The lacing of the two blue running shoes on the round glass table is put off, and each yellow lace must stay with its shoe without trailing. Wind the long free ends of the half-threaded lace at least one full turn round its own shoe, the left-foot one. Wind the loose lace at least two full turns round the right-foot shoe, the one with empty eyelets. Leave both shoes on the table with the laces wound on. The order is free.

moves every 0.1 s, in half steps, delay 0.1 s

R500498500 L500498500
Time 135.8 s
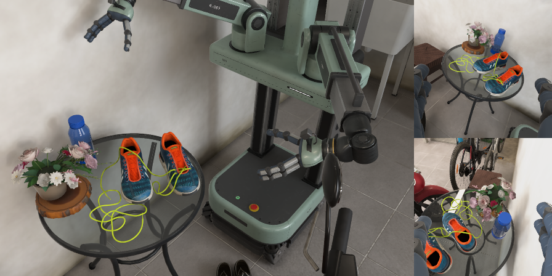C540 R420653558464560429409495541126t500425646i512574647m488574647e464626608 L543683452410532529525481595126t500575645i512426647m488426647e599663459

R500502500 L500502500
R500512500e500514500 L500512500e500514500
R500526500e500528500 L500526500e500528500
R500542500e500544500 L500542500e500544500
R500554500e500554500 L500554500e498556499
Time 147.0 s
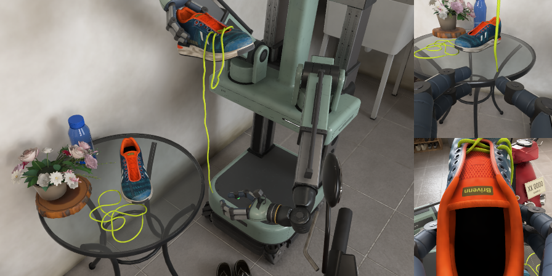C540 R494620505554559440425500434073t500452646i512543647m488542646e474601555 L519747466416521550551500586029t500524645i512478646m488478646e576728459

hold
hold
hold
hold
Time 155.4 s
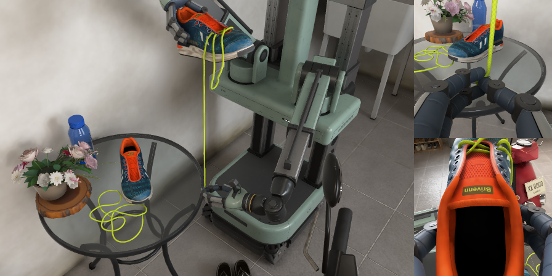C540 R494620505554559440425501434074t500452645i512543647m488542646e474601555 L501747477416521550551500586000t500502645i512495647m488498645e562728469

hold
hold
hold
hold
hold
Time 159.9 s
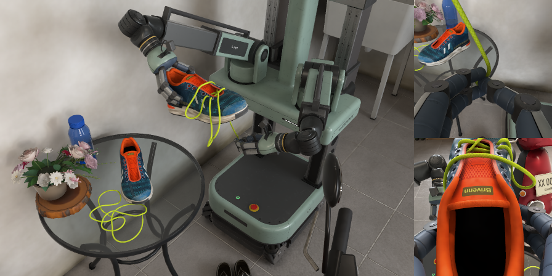C540 R488654486562559449437499422074t500452645i512543647m488542646e464630535 L529721500425542551556500583000t500502645i512495647m488498645e583696494

R514468532 L490620459
R518484544 L482606439
R523512561500496500500 L472578414500496497500
R530542572500494500500 L464548399
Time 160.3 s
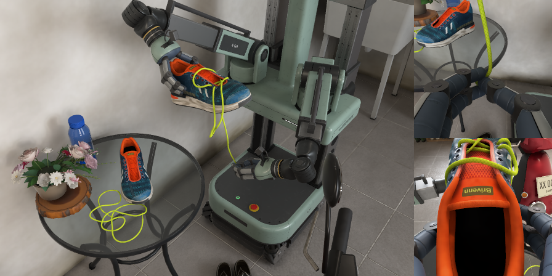C540 R491651493563559449437499422074t500452645i512543646m488542646e467627541 L527741491425543550556500583000t500502645i512495647m488498645e580711484

R532574576498492499500 L456514396498492499500
R534596573498492499500 L450486401498492499500
R533610565498490499500 L445460418500490500500
R531618553500488497500 L442442433500488500500
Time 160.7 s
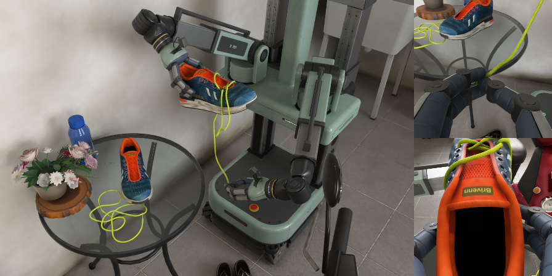C540 R497666506565559452441498419074t500452645i512543646m488542646e472642552 L518741473423544547552500585000t500502645i512495647m488498645e573711468

R524624542500486497500 L442424450500488503500
R517628531500484497500 L445410464500488503500
R510630517500482500500 L451394480501490506500
R502630504500482500500 L459382493502490504500
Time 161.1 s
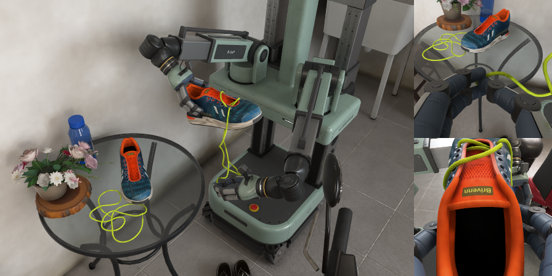C540 R500689512570558458449499414074t500452645i512543646m488542646e474662555 L509726466420543542546500589000t500502645i512495647m488498645e566700464

R499624487500482500500 L471372506500492503500
R496618475500484500500 L479366519500494500500
R496608458500486503500 L492368536498494499500
R494600442500490503500 L504376554500494497500
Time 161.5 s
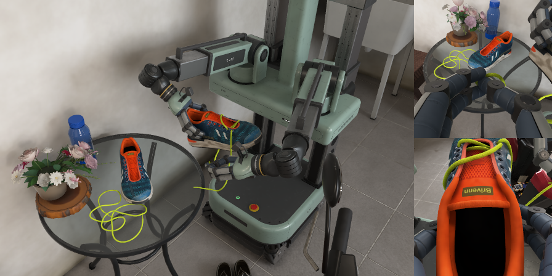C540 R500711508574558465458499409074t500452645i512543646m488542646e472679548 L504704468418543538543500591000t500502645i512495647m488498645e564681467

R488580423500492503500 L518398576498496496500
R480560407 L528426596498496496500
R471526399500496500500 L534466607
R468498399 L538500610500498497500
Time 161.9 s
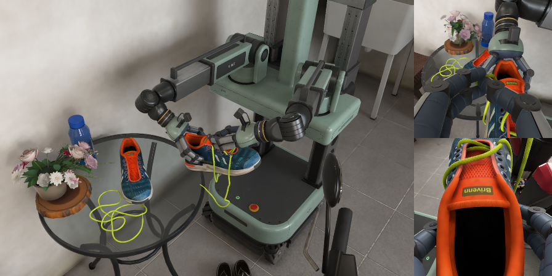C540 R497723493574559469462499408074t500452645i512543646m488542646e467688532 L508690483418545535540500592000t500502645i512495647m488498645e568669483

R471472413 L535526596
R477458432 L530540575500500497500
R482458453498498499500 L521540554
R487464469 L514534536
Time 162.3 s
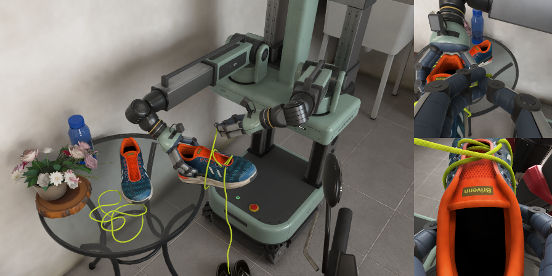C540 R493718480575559469463499407074t500452645i512543646m488542646e462684519 L514696497418546535539500592000t500502645i512495647m488498645e573674498

R493478483 L508520520
L503510510
R498494499
hold
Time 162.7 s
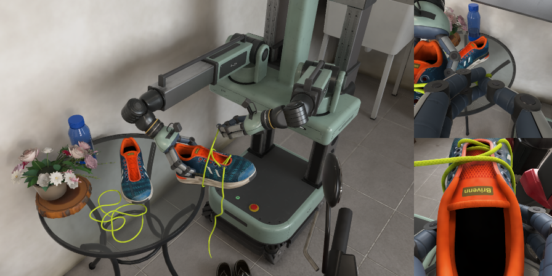C540 R492715478575559470463499407074t500452645i512543646m488542646e461682516 L514699500419546535539500592000t500502645i512495647m488498645e574676501

R499496502500502500500
hold
hold
hold
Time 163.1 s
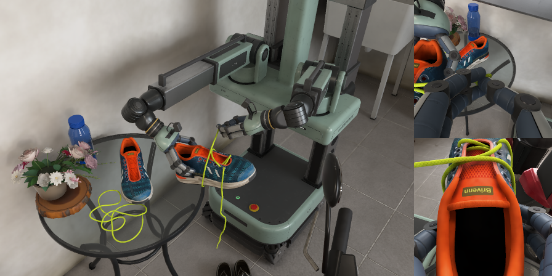C540 R492715478574559469462499407074t500452645i512543646m488542646e461682517 L514699500419546535539500592000t500502645i512495647m488498645e574676500

hold
hold
hold
hold
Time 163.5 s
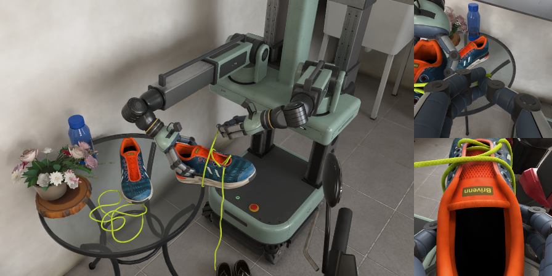C540 R492715478574559469462499407074t500452645i512543646m488542646e461682517 L514699500419547535539500592000t500502645i512495647m488498645e574676500

hold
hold
hold
hold
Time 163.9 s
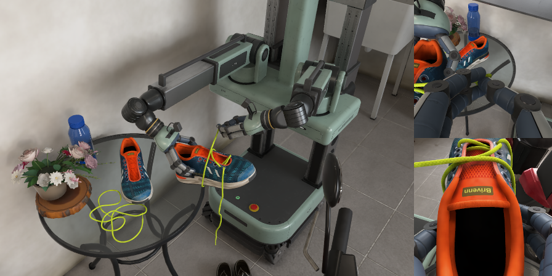C540 R492715478574559469462499407074t500452645i512543646m488542646e461682517 L514699500419547535539500592000t500502645i512495647m488498645e574676500

hold
hold
Lt500479487i500517491m500515492
Lt500490493i500508495m500506496
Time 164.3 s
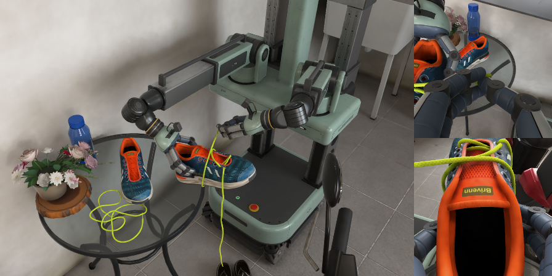C540 R492715478574559469462499407074t500452645i512543646m488542646e461682517 L514699500419547535539500592000t500502645i512495647m488498645e574676500

Lt500509499i500492499m500490500
Lt500519500i500483500m500480501
Lt500521501i500480501m500479502
Lt500522502i500482501m500480502
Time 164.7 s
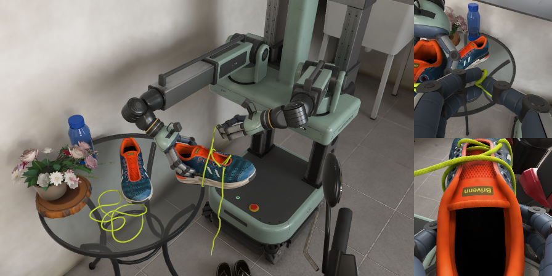C540 R492715478574559469462499407074t500452645i512543646m488542646e461682517 L514699500419547535539500592016t500517645i512483646m488483646e574676500

Lt500509501i500493501m500492501
Lt500502500i500499500m500499500
Lt500498500
hold
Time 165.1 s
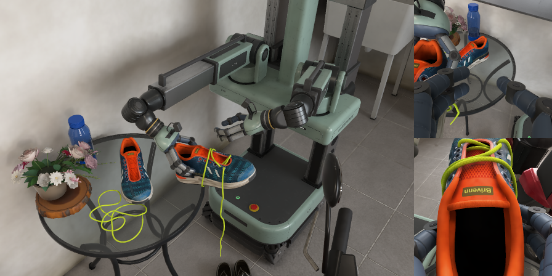C540 R492715478574559469462499407074t500452645i512543646m488542646e461682517 L514699500419547535539500592032t500525645i512476646m488476646e574676500

Li500501500m500501500
hold
hold
hold
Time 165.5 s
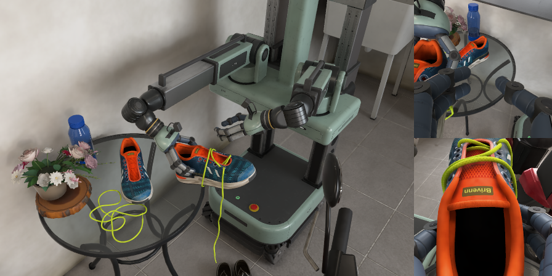C540 R492715478574559469462499407074t500452645i512543646m488542646e461682517 L514699500419547535539500592030t500524645i512477646m488477646e574676500

L502496501
L505494503
L511492505
L522484511
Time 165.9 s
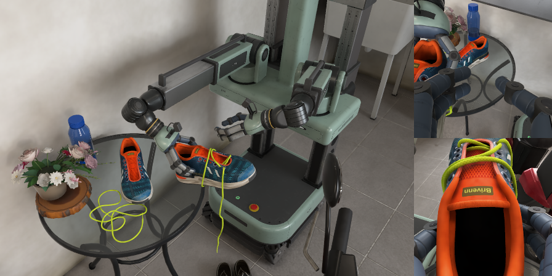C540 R492715478574559469462499407074t500452645i512543646m488542646e461682517 L515698500419547535539500592030t500524645i512477646m488477646e575676501

L538474512
L559464510
L575464501
R500494503 L581482489
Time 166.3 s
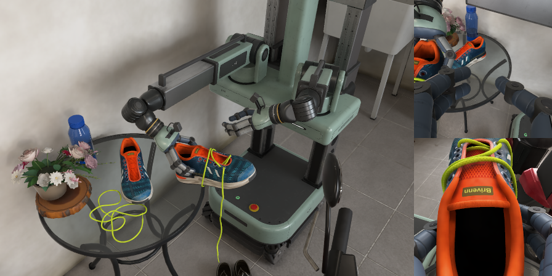C540 R492715478574559469462499407074t500452645i512543646m488542646e461682517 L524693501419546535539500592030t500524645i512477646m488477646e582672503

R503488507 L581510476
R504482512498502499500 L573548466500502503500
R505474521 L567578464502502504500
R506462529500506500500 L563600469504504508500
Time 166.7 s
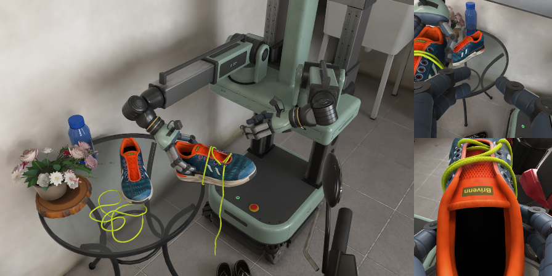C540 R492713479574559468462498408074t500452645i512543646m488542646e462680519 L537699496418545535540500592030t500524645i512477646m488477646e592678499

R510450539500506500500 L561610477504504508500
R513434551500510500500 L556616483505506511500
R517422563500510497500 L548616487506506512500
R518410571500512497500 L532612479507508515500
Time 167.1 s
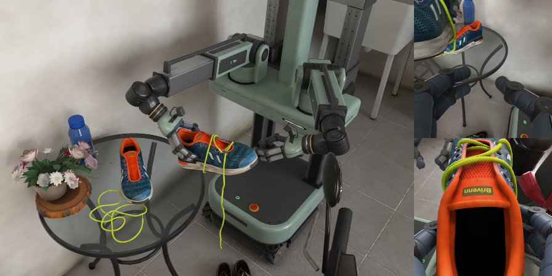C540 R495703487572559465457498410074t500452645i512543646m488542646e465671528 L547719493416538539543500591030t500524645i512477646m488477646e601696494

R519406577500512497500 L513608468508508516500
R520406575500514500500 L490604451508508516500
R519412570500512500500 L469602439507508515500
R517426559501510498500 L452598432506506512500
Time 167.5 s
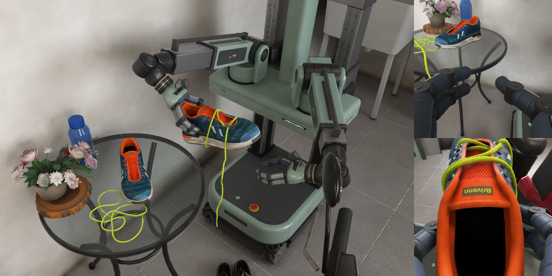C540 R498687500569560459450498414074t500452645i512543646m488542646e471659543 L547738485415527545547500588030t500524645i512477646m488477646e601716482

R514440546500508497500 L442596433506504509500
R509456533500506497500 L440592436504502505500
R506468523 L444582444502502504500
R502480514 L455564456
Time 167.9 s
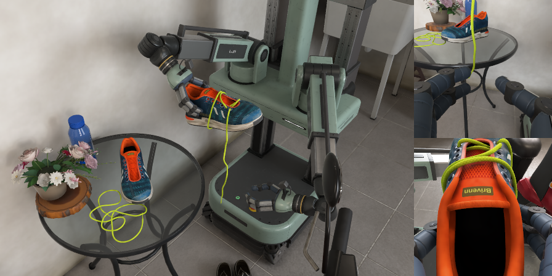C540 R500679507567559456446499416074t500452645i512543646m488542646e474652551 L537754474415521548549500587030t500524645i512477646m488477646e593733468

R501488508 L467546470
L483524483
hold
hold
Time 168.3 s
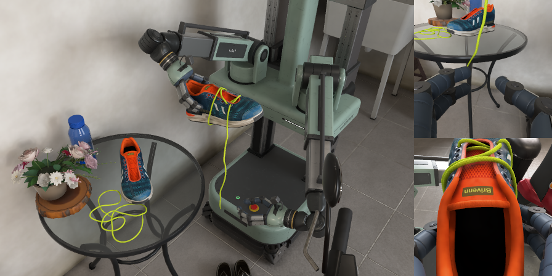C540 R500678508568559456446499416074t500452645i512543646m488542646e474651552 L533760470415521548549500587030t500524645i512477646m488477646e589739464

hold
hold
hold
hold
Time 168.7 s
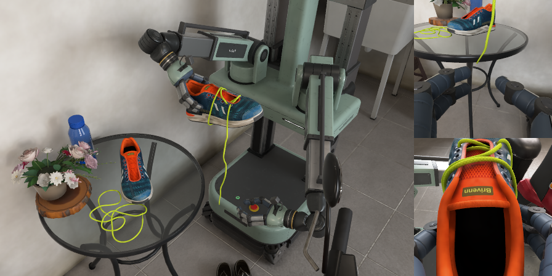C540 R500678508568559456446499416074t500452645i512543646m488542646e474651552 L533760470415521548549500587030t500524645i512477646m488477646e589738464

hold
hold
hold
hold
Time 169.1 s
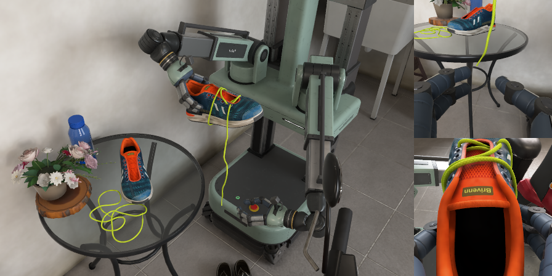C540 R500678508568559456446499416074t500452645i512543646m488542646e474651552 L533760470415521548549500587030t500524645i512477646m488477646e589738464

hold
hold
hold
hold
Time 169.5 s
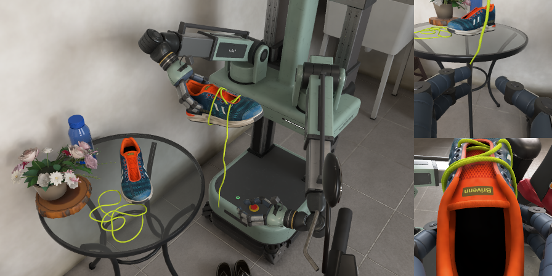C540 R500678508568559456446499416074t500452645i512543646m488542646e474651552 L533760470415521548549500587030t500524645i512477646m488477646e589738464

hold
hold
hold
hold
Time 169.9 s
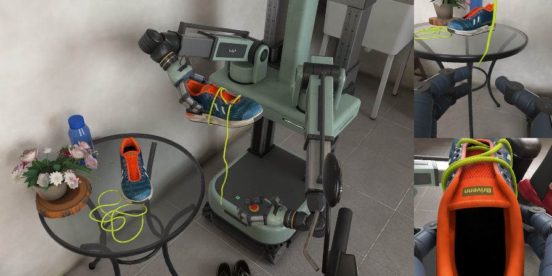C540 R500678508568559456446499416074t500452645i512543646m488542646e474651552 L533760470415521548549500587030t500524645i512477646m488477646e589738464

R499498502500502500500
hold
hold
R500496500498500499500
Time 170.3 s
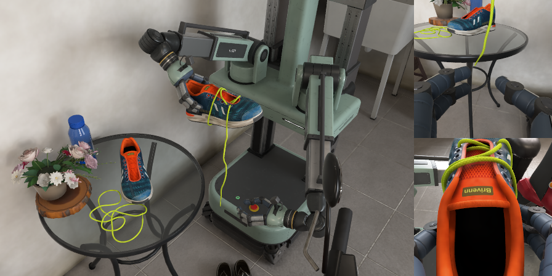C540 R500678508567560456446499416074t500452645i512543646m488542646e474651552 L533760470415521548549500587030t500524645i512477646m488477646e589738464

hold
L498498503
L491498506t500493498i500505499m500505499
L479496512t500498500i500501500m500501500
L465494519t500491497i500507498m500507498
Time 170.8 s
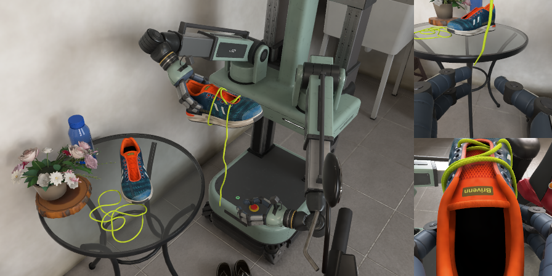C540 R500678507567559456446499416074t500452645i512543646m488542646e474651552 L532760471415521548549500587024t500520644i512479646m488479646e588738465

L452492523t500501500i500500501m500500501
L447490526t500493498i500506499m500506499
L447490526t500502502i500499501m500499501
L458492522t500495499i500505499m500505499
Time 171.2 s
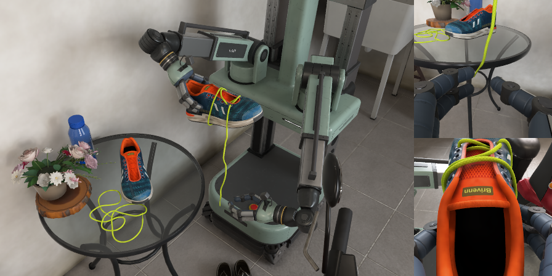C540 R500678507567559456446499416074t500452645i512543646m488542646e474651552 L523759475415521548549500587016t500516644i512483646m488483646e581737468

L469494517t500504502i500498501m500498501
hold
hold
hold
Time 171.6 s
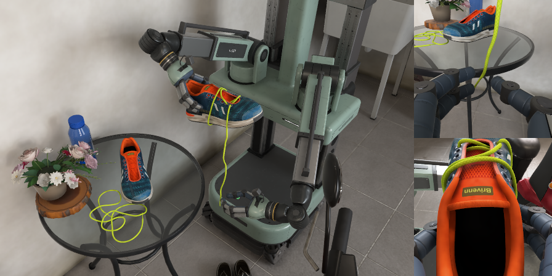C540 R500678507567559456446499416074t500452645i512543646m488542646e474651552 L519758477415521548549500587021t500520645i512481647m488481647e578737470

hold
L491500506
L483502510
L476504513
L476504513
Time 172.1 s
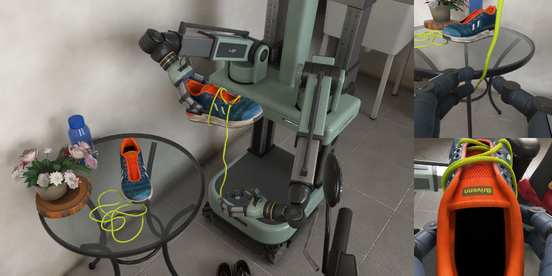C540 R500678507567559456446499416074t500452645i512543646m488542646e474651552 L517759478415521548549500587022t500520645i512481647m488481647e576737471

L481502509
hold
hold
Lt500495500i500505500m500505500
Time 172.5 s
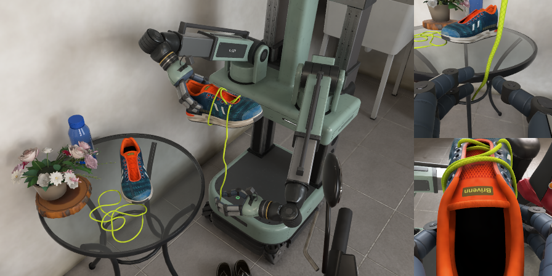C540 R500678507567559456446499416074t500452645i512543646m488542646e474651552 L515759479415521548549500587022t500520645i512481647m488481647e574737472

hold
Lt500495500i500505500m500505500
Lt500495500i500505500m500505500
Lt500495500i500505500m500505500
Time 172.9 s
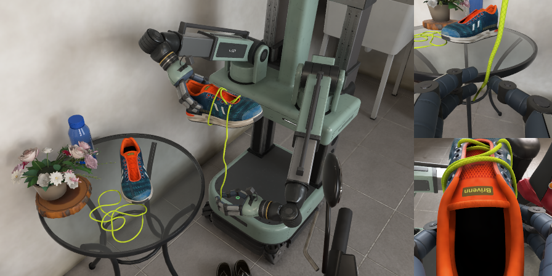C540 R500678507567559456446499416074t500452645i512543646m488542646e474651552 L515759479415521548549500587010t500514645i512487647m488487647e574737472

Lt500495500i500505500m500505500
Lt500495500i500505500m500506500
Lt500495500i500505500m500506500
Lt500495500i500505500m500506500
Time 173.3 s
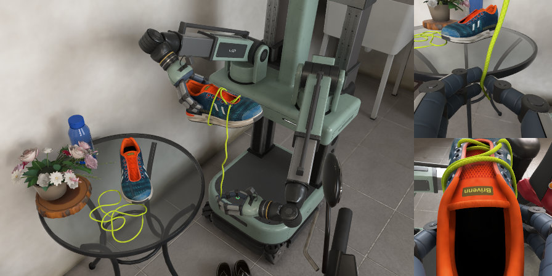C540 R500678507567559456446499416074t500452645i512543646m488542646e474651552 L515759479415521548549500587000t500509646i512492647m488492647e574737472

Lt500495500i500506500m500506500
Lt500493499i500507499m500507499
Lt500493497i500506497m500507497
Lt500483492i500513494m500515493
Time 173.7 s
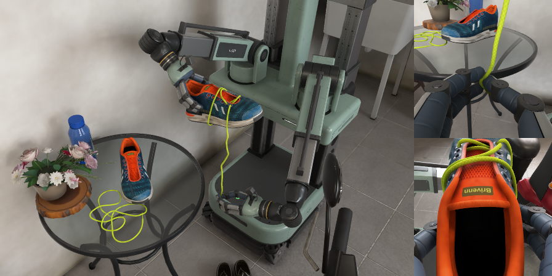C540 R500678507567559456446499416074t500452645i512543646m488542646e474651552 L515759479415521548549500587000t500508647i512494648m488494649e574737472

Lt500475486i500519490m500521489
Lt500474484i500521489m500522488
Lt500477486m500520489
hold
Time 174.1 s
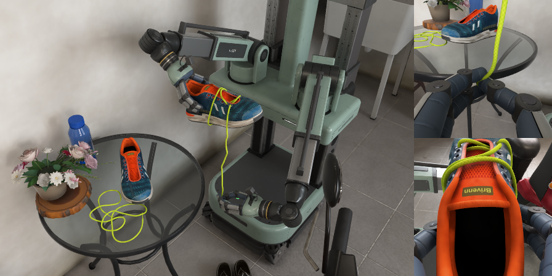C540 R500678507567559456446499416074t500452645i512543646m488542646e474651552 L515759479415521548549500587000t500501644i512498646m488498647e574737472

Lt500481488
Li500517491
hold
hold
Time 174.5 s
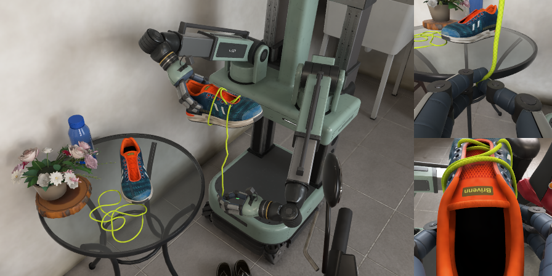C540 R500678507567559456446499416074t500452645i512543646m488542646e474651552 L515759479415521548549500587000t500501644i512498646m488498647e574737472

hold
hold
R489506488 L513486516498500496500
R477518469 L526472536494502491500
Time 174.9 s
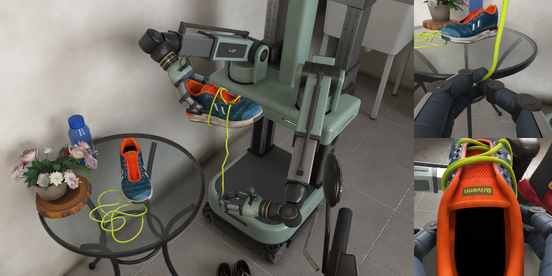C540 R500678507567559456446499416074t500452645i512543646m488542646e474652551 L515759480415522548549500587000t500501644i512498646m488498647e574737473

R462534449 L544450555490504486500
R451548434 L555434571488506482500
R445560429500498500500 L561418573488506479500
R443572431 L561408570486508478500
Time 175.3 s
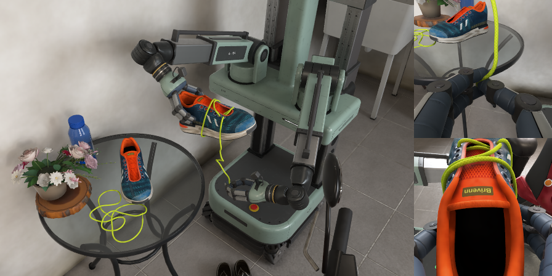C540 R492686497568559456446499416074t500452645i512543646m488542646e466658541 L524749490419533548551500586000t500501644i512498646m488498647e580722484

R449584440 L550394557486508478500
R460594450 L537384545488508479500
R476600464498498499500 L517376531488508482500
R490604476 L499372522488510482500
